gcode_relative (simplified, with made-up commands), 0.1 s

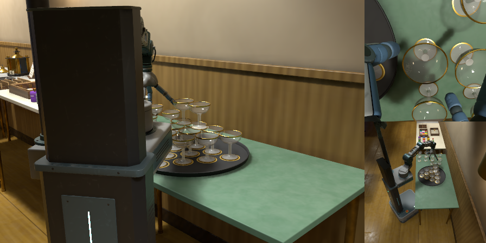R 721 142 845, 0 0 -100, 100 7 0, 106, tips 0 -62 157, 126 0 136, 0 62 157, -126 0 136. Base. Camera -918 -350 1227, 95 19 -26, 19 -98 -2

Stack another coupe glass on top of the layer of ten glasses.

G91 G1 X0.0 Y0.1 Z-4.8 A0.0 B0.0 C0.0 S105.4
